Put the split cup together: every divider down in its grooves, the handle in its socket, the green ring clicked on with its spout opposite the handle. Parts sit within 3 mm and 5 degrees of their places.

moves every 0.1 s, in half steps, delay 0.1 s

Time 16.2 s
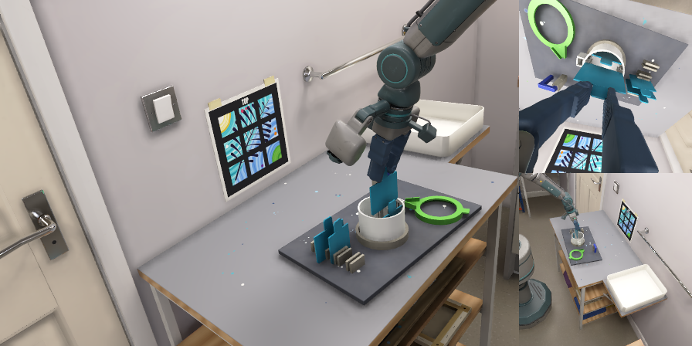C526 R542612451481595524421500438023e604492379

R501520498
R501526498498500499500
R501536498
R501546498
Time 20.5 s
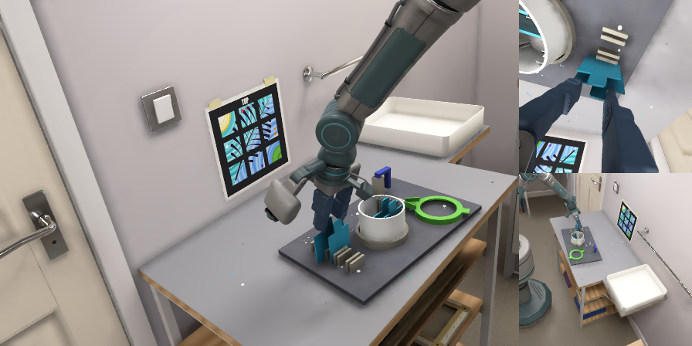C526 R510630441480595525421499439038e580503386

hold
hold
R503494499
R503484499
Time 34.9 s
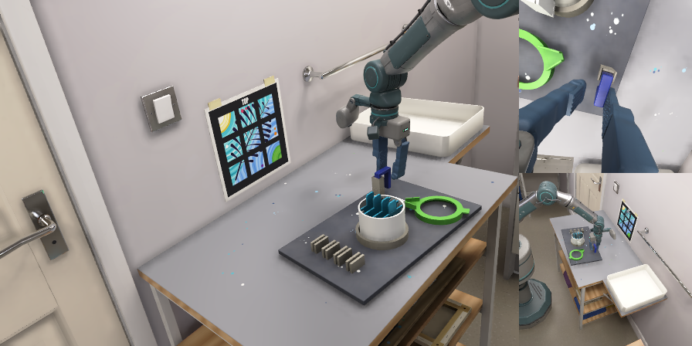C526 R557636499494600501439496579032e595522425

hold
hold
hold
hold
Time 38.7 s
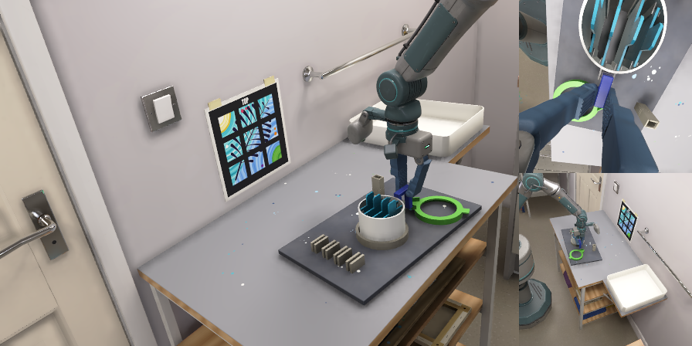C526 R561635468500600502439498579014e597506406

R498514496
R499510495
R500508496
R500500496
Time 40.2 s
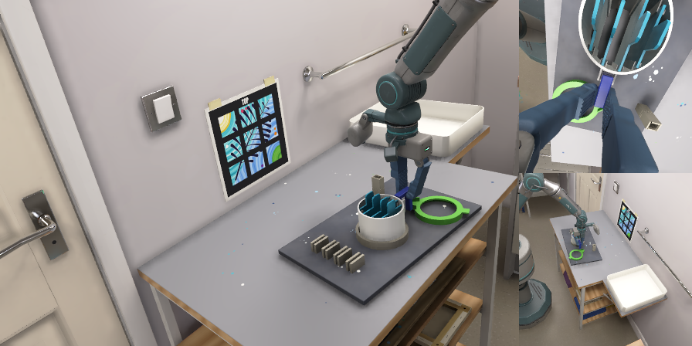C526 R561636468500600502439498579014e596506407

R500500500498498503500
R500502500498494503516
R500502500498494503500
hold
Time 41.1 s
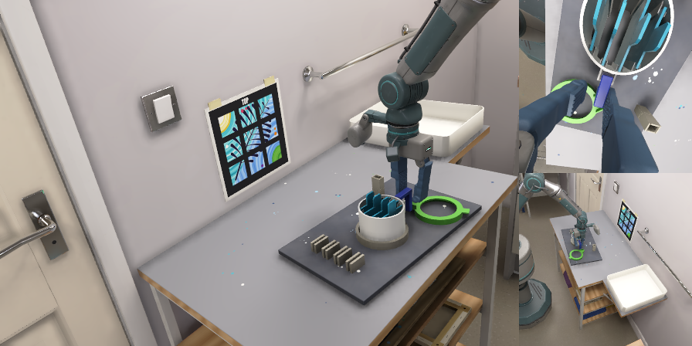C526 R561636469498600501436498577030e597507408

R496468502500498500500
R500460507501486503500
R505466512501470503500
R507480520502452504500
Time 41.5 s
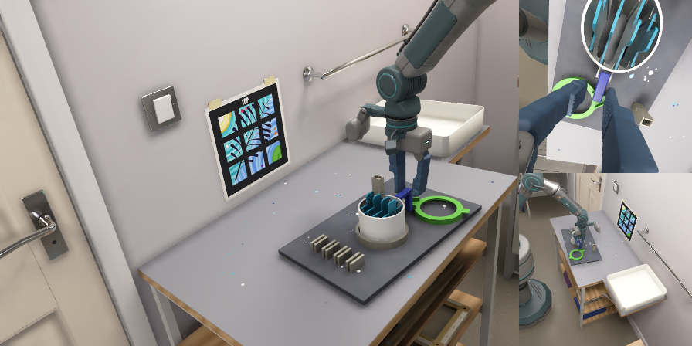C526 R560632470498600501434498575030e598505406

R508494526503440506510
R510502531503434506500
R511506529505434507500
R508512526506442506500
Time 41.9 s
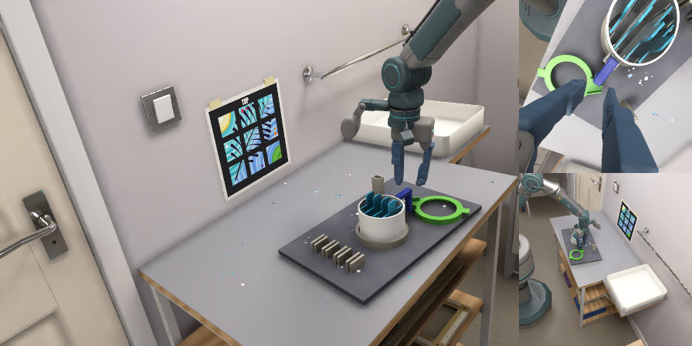C526 R562630475494600501410494544039e600506408

R506518517504452505500
R503520511503468502500
R504520505502484501500
R503512499502494501500
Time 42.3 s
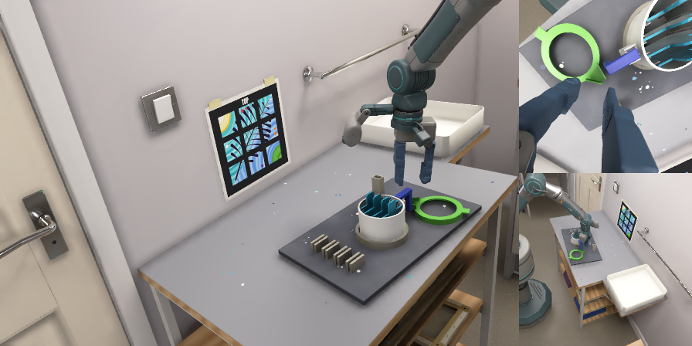C526 R563633479491600501401491513040e600508412

hold
hold
hold
hold
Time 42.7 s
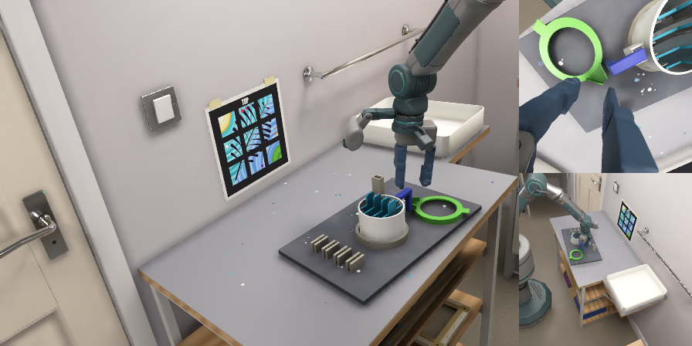C526 R563635480490599502401490508040e600509413

R499498497
hold
R499498497
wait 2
R499514497
R502532497
R503546495
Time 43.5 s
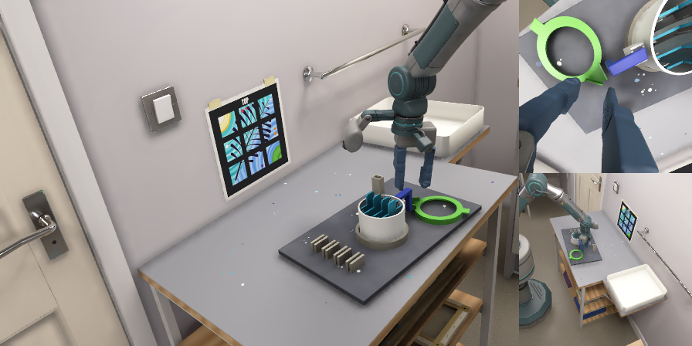C526 R563638480490599502401490508040e600510413

R505544496
R504528498
R503512499500500500486
hold
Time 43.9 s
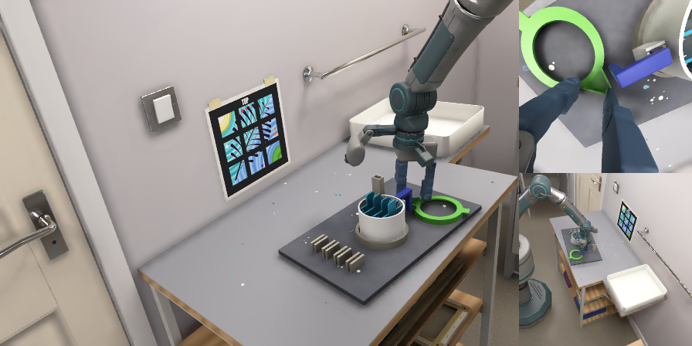C526 R564646480490599501401490508040e598513417

hold
hold
R499492497
R499480497
R501460498500500500490
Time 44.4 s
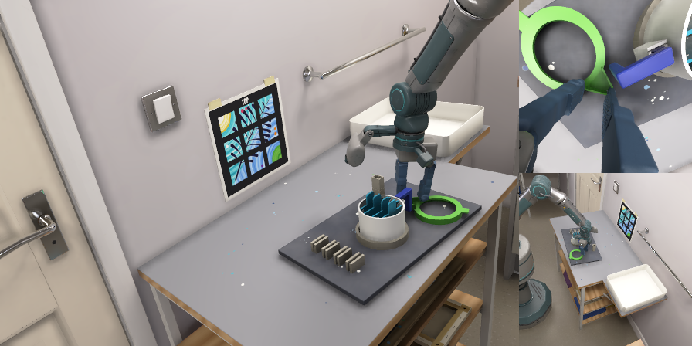C526 R564646480490600501401490508034e598514418

R501430498
R500406496500498500500
R495392493500494500500
R487396483501488498500
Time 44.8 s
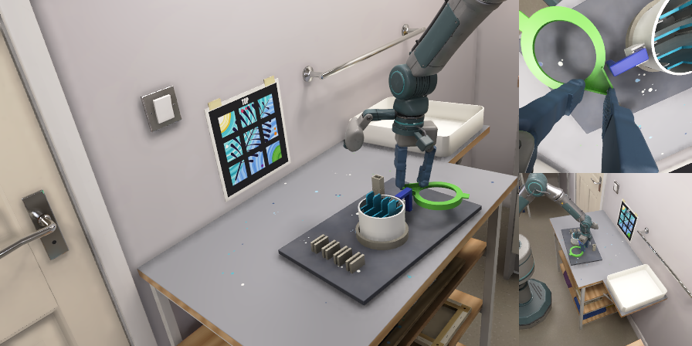C526 R563636480490599501401490508034e601508412

R465426464500470496500
R442460444501452494500
R426486428502438492500
R419494419502432492500
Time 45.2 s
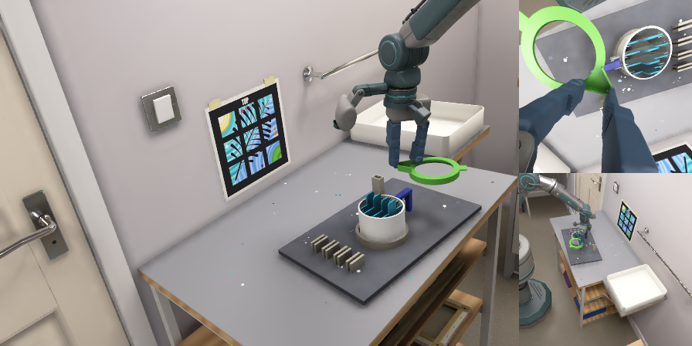C526 R557618473492600501401493488033e601502402

R418496418501428494500
R419498419500428493500
R423500421497432494500
R425502425497436494500
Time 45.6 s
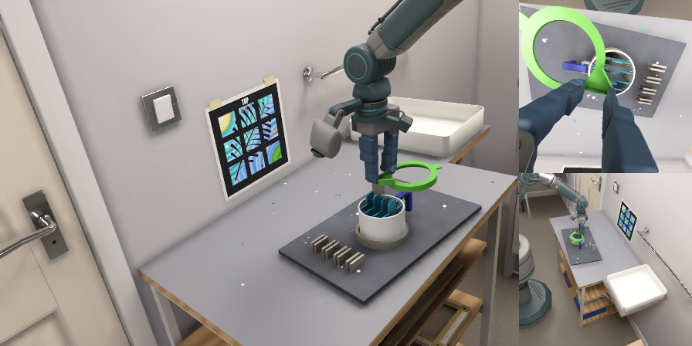C526 R540618458498600500418499442033e593501396

R436510438496446495500
R452522452498458496500
R475532472498476499500
R489532487500490500500
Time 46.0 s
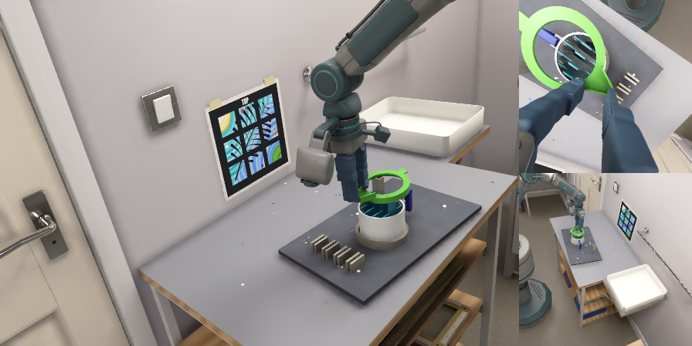C526 R527620445503600499447501415033e584504393

R500520496
hold
hold
hold
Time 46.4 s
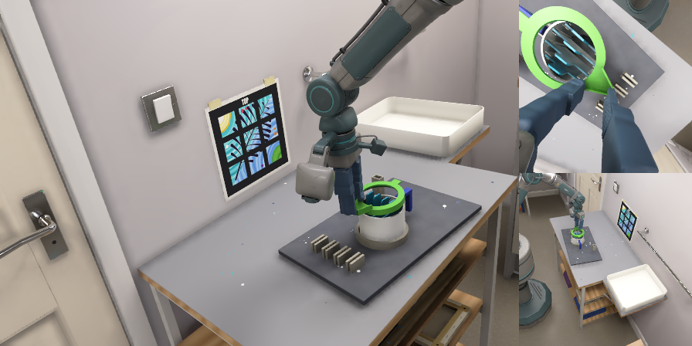C526 R525625443504600499451501413033e582505393

hold
hold
hold
R503498499
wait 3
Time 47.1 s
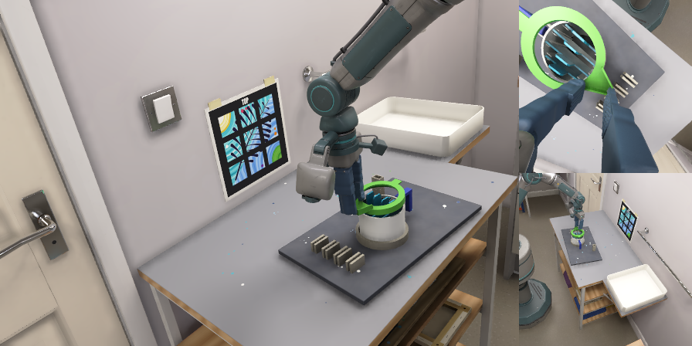C526 R526625443503600499450501413033e582505393

R498506499498500499500
R498514499497502501500
R500518500
R503512499
R505508499499500502500
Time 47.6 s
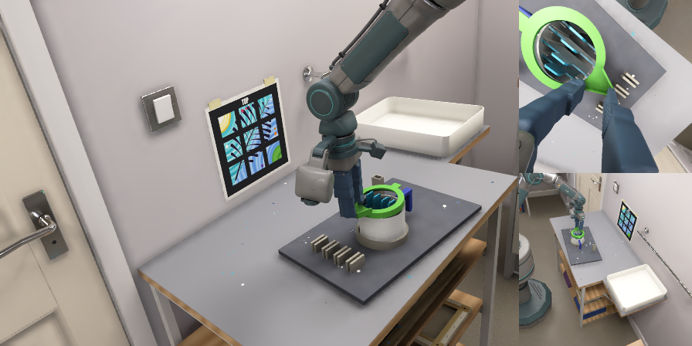C526 R525628444503600497450499414033e581507395

R504504500497500505500
R504500500493500508500
R504496500492500509500
R503496499492500509500
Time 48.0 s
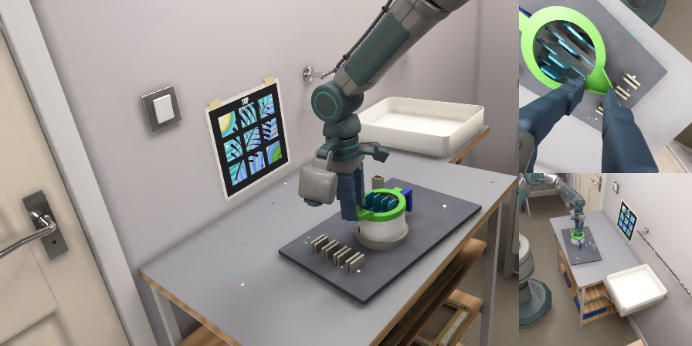C526 R526629444500600495450496414033e582507396

R501496498496500507510
R499498497498500503507
hold
R501498498
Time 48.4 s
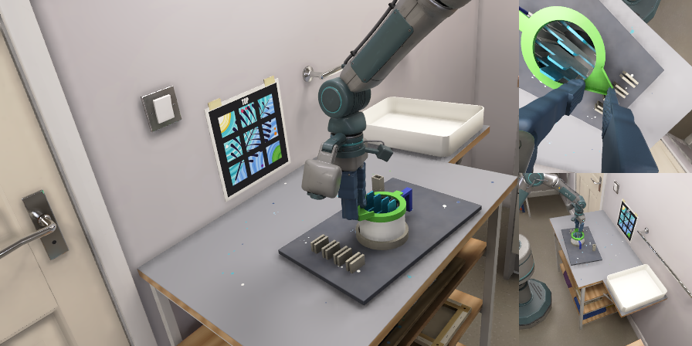C526 R526629444495600491450490414034e583507397

hold
R500494496
R498490492500502500500
R498476492505512499500
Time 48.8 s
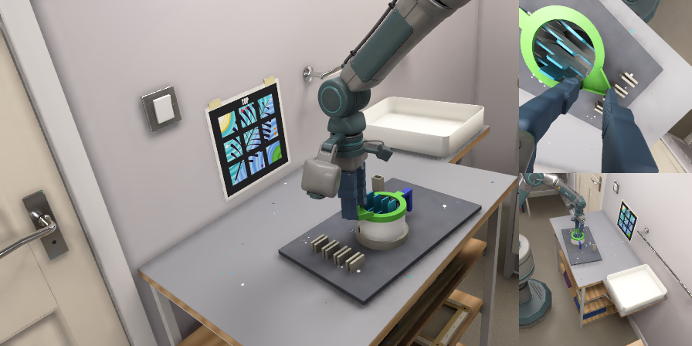C526 R526629444495599491450490414041e583506397

R502468497510522494500
R510472499514530492500
R516486500511532493540
R513496501507522495540
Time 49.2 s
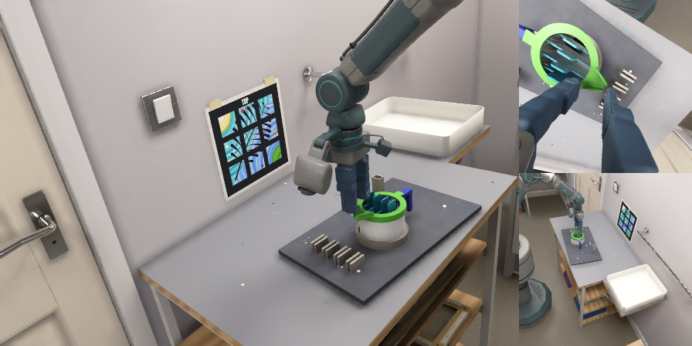C526 R527624443498600498436498423041e585504393

R506496501501510498540
R501498498500502500529
R501498498500500500500
hold
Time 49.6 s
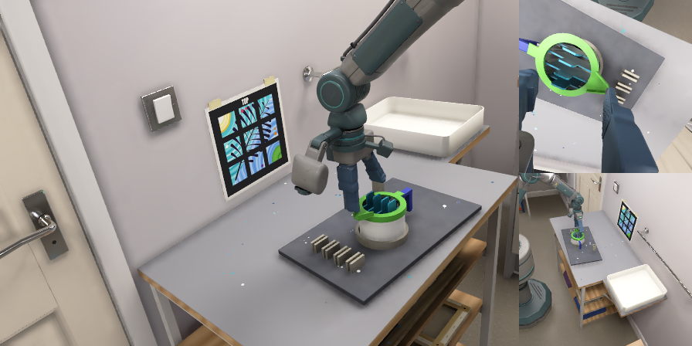C526 R528624444500600500431500428090e585503392

hold
R503498499498504503500
R507498500494508506500
R513498501490516513500
R518500501486522517500
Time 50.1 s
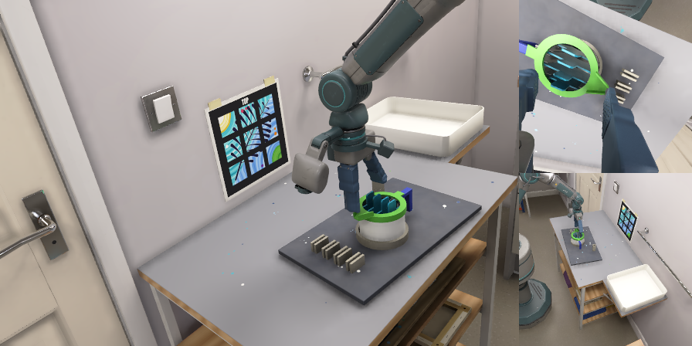C526 R528624444498600498429497429090e586503392

R520504502481520521500
R519506504480514523500
R514504503485508519500
R508502502489504515500
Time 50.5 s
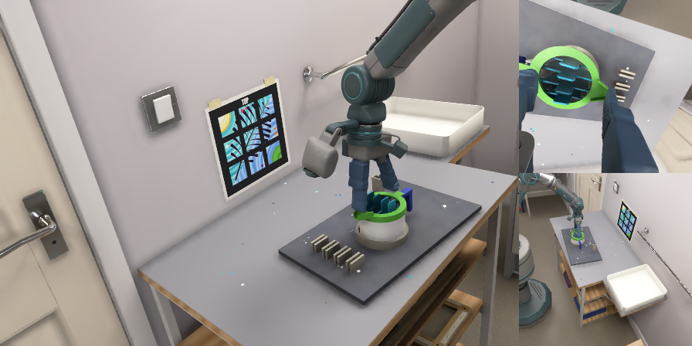C526 R532625444483598487422479440090e591502396

hold
hold
hold
hold
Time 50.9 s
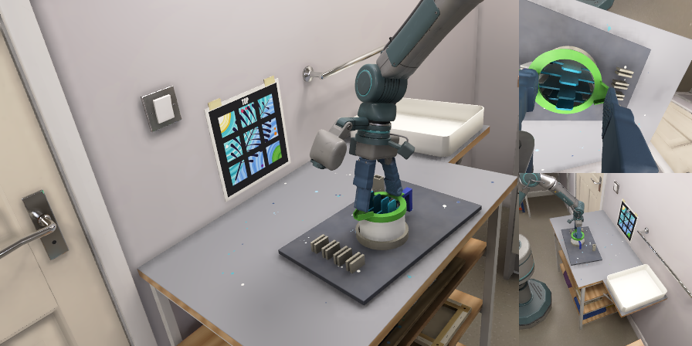C526 R533626445477596483423471443090e593503398

hold
R500502500499504502500
R499508502499508502500
R499514502497506505500
R498516499496502507500
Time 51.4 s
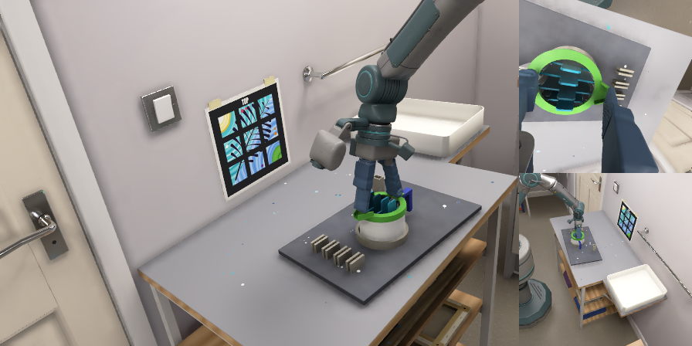C526 R532627445476596483422470445090e593503399

R499526497492500509500
R498534496490500513500
hold
hold
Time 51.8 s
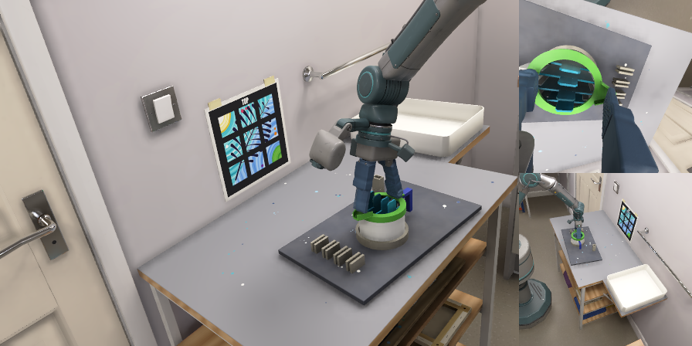C526 R532627446475595484421470446090e592504400

R500522496491498508500
R500510496495498504500
R500504496498498499500
R499498495503498495500
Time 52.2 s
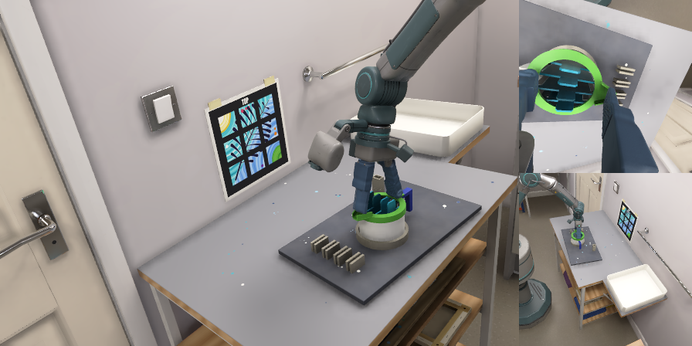C526 R532627446476596484421471446090e592504399

R495488493510494487500
R491480492515488481500
R486478492517478482500
R481486494514470487500
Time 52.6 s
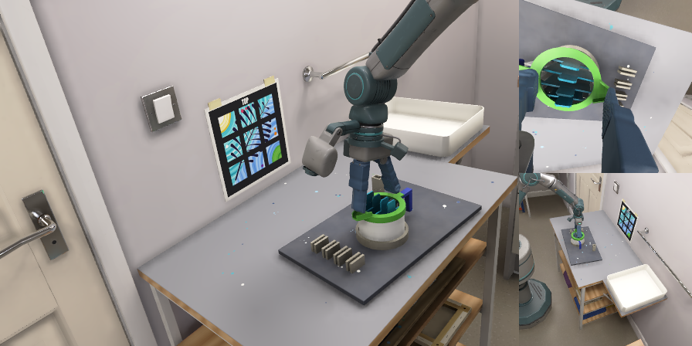C526 R531626445483598488420480443090e590503396

R480494495510464490500
R480496495508464491500
R486498497506472494500
R490496497504482498500
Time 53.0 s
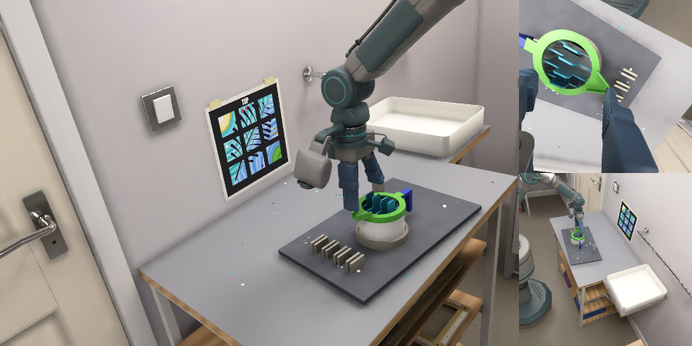C526 R527624444495600495433493426090e586504394

R497496498501490498500
hold
R501498498500500500500
R501498498502502501460
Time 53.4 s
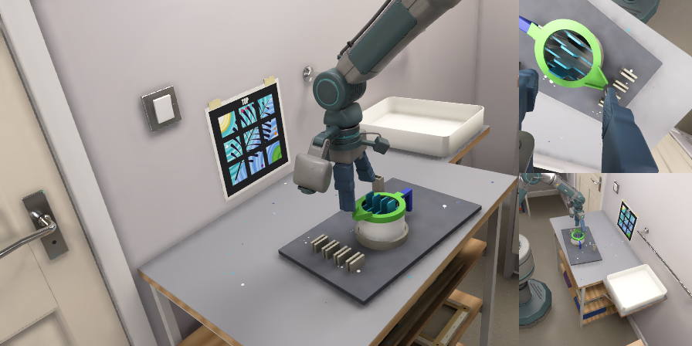C526 R525624444498600497442496418090e584504393

R501498498500500500460
R501498498500500500460
R501498498500500500474
hold
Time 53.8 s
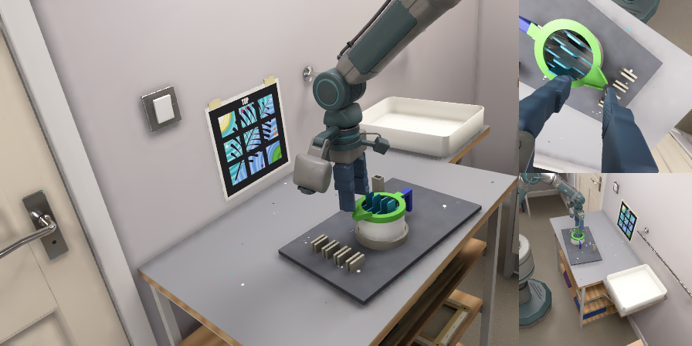C526 R525624444498600497442496418048e584504393

hold
R501500498
R501504498496496502500
R501512498495492504500
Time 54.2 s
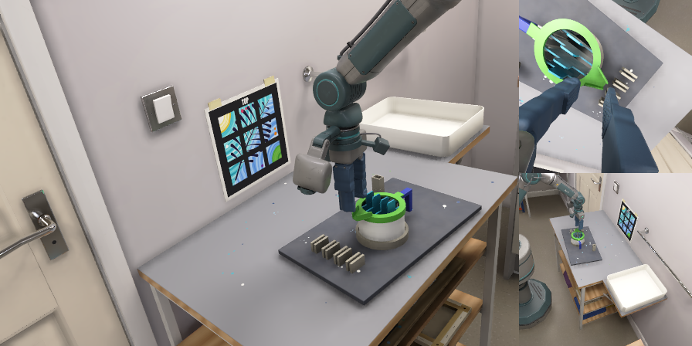C526 R525624444498600497442496418041e584504393

R503522499493490505500
R504528500493492505500
R503520502
R503516502499498502486
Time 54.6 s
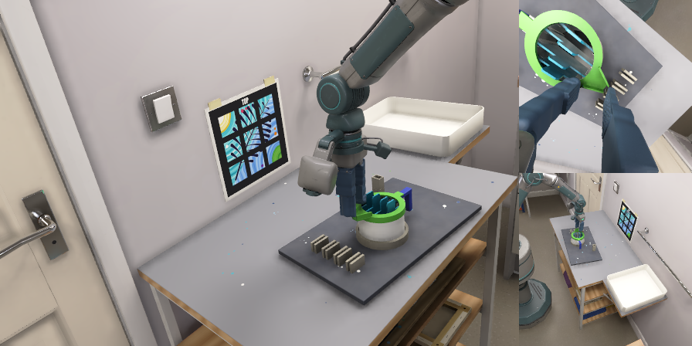C526 R525627444495600492447490416041e584506396

hold
hold
hold
hold
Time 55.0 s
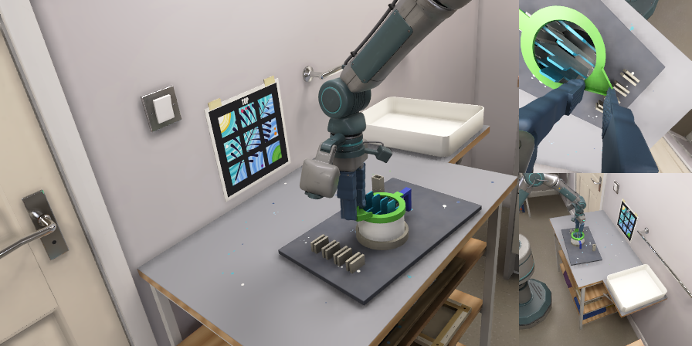C526 R525630444494599491448490415034e583507397

R501492498
R501490498501500498490
hold
hold
hold
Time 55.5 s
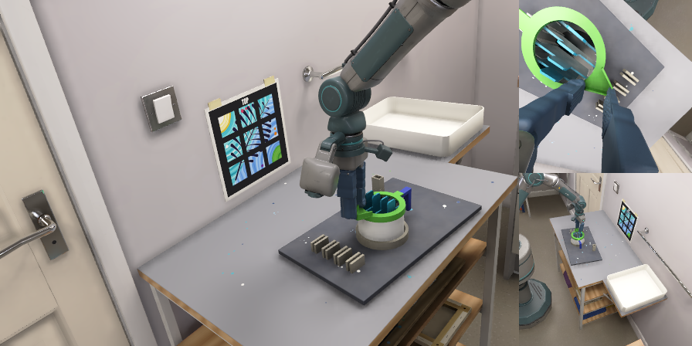C526 R525629444494599491448490415034e583506397

R503498499498500499500
R504502500497500501510
R504502500497500501507
hold
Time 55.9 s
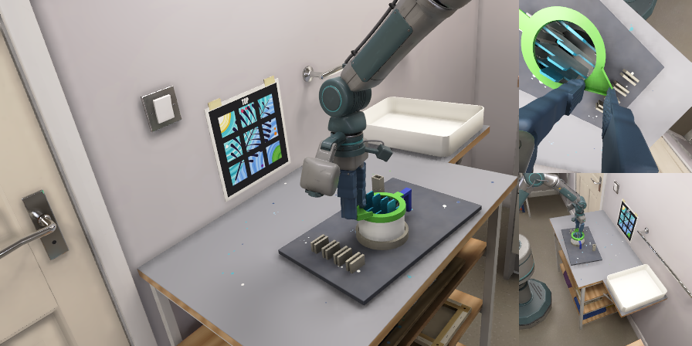C526 R526629445494599490448488415037e583507398

hold
R501498498500500500496
R500484496
R500464493
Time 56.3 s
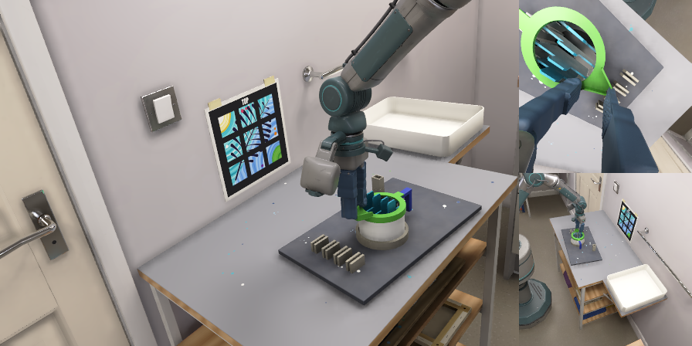C526 R526629445494599490448488415039e583507398

R504438489507500504500
R514420487516502509500
R524416482526502515500
R530424480531502518540
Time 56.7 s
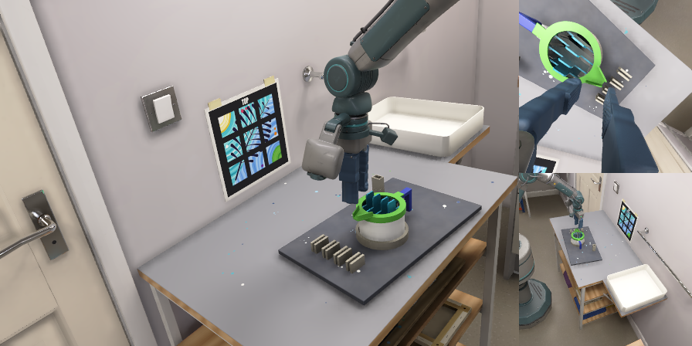C526 R527616443490599497448492415039e589501391

R529432477533502519540
R527436481530502520540
R521450484522500515540
R515468490514500508517
